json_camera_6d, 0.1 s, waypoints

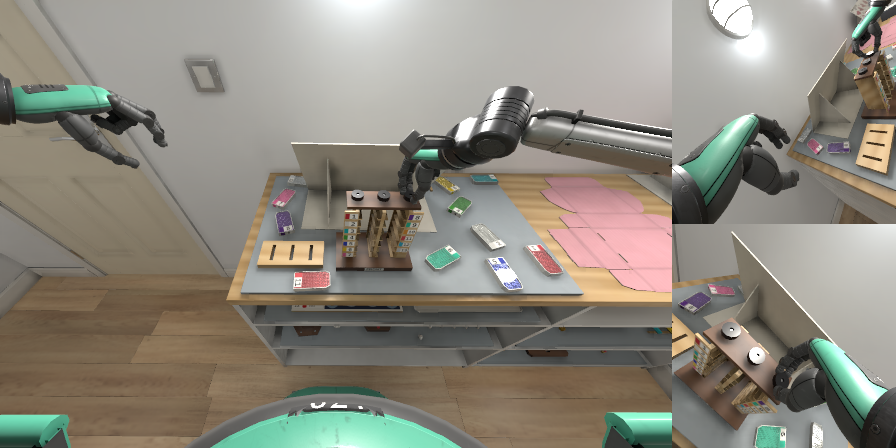R 161 -65 483, -1 67 74, -21 -73 65, 18, tips 13 32 124, 24 63 125, 6 66 125, -10 43 56, -22 42 51. L -341 -132 398, 22 44 87, -61 76 -23, 42, tips 15 -18 125, 24 -76 126, 6 -76 125, -10 -40 66, -21 -39 60. Base. Head 0 45. Camera 540, 0 -68 -74
{"right": {"position": [0.161, -0.065, 0.483], "rotation": [-0.977, 0.153, -0.151, -0.214, -0.726, 0.653], "gripper": 0.018, "thumb": [0.013, 0.032, 0.124], "index": [0.024, 0.063, 0.125], "middle": [0.006, 0.066, 0.125], "ring": [-0.010, 0.043, 0.056], "little": [-0.022, 0.042, 0.051]}, "left": {"position": [-0.341, -0.132, 0.398], "rotation": [0.761, 0.482, -0.434, -0.611, 0.757, -0.231], "gripper": 0.042, "thumb": [0.015, -0.018, 0.125], "index": [0.024, -0.076, 0.126], "middle": [0.006, -0.076, 0.125], "ring": [-0.010, -0.040, 0.066], "little": [-0.021, -0.039, 0.060]}, "base": [0.000, 0.000, 0.000], "head": [0.001, 0.785]}

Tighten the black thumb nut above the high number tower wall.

{"right": {"position": [0.162, -0.064, 0.483], "rotation": [-0.996, 0.058, -0.066, -0.087, -0.734, 0.673], "gripper": 0.004, "thumb": [0.019, 0.058, 0.114], "index": [0.022, 0.051, 0.121], "middle": [0.006, 0.051, 0.119], "ring": [-0.010, 0.042, 0.057], "little": [-0.021, 0.041, 0.052]}, "left": {"position": [-0.340, -0.133, 0.398], "rotation": [0.761, 0.485, -0.432, -0.613, 0.756, -0.231], "gripper": 0.042, "thumb": [0.015, -0.018, 0.125], "index": [0.024, -0.076, 0.126], "middle": [0.006, -0.075, 0.125], "ring": [-0.010, -0.040, 0.066], "little": [-0.021, -0.040, 0.059]}, "base": [0.000, 0.001, -0.001], "head": [-0.004, 0.785]}
